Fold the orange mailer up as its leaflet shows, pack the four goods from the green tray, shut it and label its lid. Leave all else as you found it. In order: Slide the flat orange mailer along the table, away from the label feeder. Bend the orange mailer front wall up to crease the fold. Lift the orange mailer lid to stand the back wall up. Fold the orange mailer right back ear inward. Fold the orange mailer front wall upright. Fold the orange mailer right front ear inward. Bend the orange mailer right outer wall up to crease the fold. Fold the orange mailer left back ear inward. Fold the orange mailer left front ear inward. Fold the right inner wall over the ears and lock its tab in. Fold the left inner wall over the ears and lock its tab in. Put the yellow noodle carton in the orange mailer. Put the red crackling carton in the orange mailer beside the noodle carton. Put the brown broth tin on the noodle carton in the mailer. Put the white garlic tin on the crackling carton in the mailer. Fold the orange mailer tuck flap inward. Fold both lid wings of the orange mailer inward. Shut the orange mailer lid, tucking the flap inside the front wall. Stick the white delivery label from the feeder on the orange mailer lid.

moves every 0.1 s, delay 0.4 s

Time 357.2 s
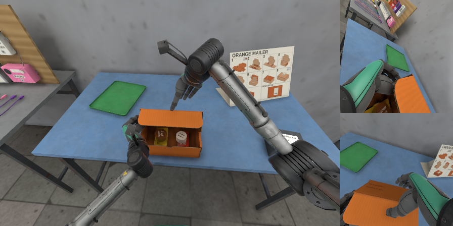C545 R504586348469594483521524595081t514499625i521595626m504595626r488595622l472596607e571578287 L472608349535518592593479468000t515459623i521446624m504443624r488442622l473444609e423605235 E500543

R483509497491486491500t500501500i500499500m500500499r500497500l500499500e487473514
R491510495497493495500t500507501i500496501m500497500l500497502e498488505
R498512493501498499500t500501500i500499500m500499500r500499500l500493504e508499499
R501513491503500501500t500503499i500496499m500495500r500496500e512504497
R501510493t500502499i500498499m500495500r500496500l500498501e510503497
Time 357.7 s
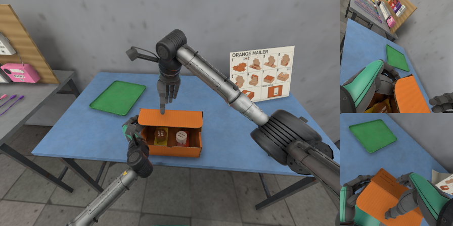C545 R493590346498591459497541591091t515494625i521600626m504600625r488600622l472599604e561564297 L472608349536518592593479468000t515459623i521446624m504443624r488442622l473444609e423605235 E500543

Ri500497500l500499501
Rt500505500i500496500m500495500r500496500 Li499502499m500506497l501502499
Rt500505501m500499500
Rt500503500i500499500m500498500r500499500
Rt500502500i500499500r500496500l500497501
